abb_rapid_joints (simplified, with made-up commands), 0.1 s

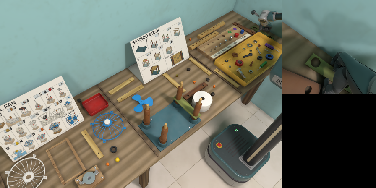R joints 74 67 -105 68 55 -67 110, 495 -600 2, 0 0 -100, -3 -100 0, 31, tips 15 15 108, 16 79 108, 6 44 73, -10 40 64, -21 39 58. Torso joints 704. Base. Camera -111 1112 1181, 48 -38 -80, -62 -79 0
MoveAbsJ [73.8,67.1,-104.8,67.5,55.1,-67.5,110.4], v10, fine, tool0;
g_MoveTo 31.4;
Set_thumb [15.3,15.0,107.8];
Set_index [15.7,79.1,108.1];
Set_middle [6.0,43.7,72.8];
Set_ring [-9.7,40.5,64.3];
Set_little [-21.2,39.0,58.3];
Set_torso [704.1];
Set_base [0.0,0.0,0.0];

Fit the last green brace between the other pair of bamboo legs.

MoveAbsJ [73.3,66.7,-104.8,67.1,55.0,-67.0,110.7], v30, fine, tool0;
g_MoveTo 32.7;
Set_thumb [15.3,14.1,107.7];
Set_index [15.6,78.4,108.2];
Set_middle [6.0,43.7,73.4];
Set_ring [-9.9,40.5,64.4];
Set_little [-20.9,38.6,58.0];
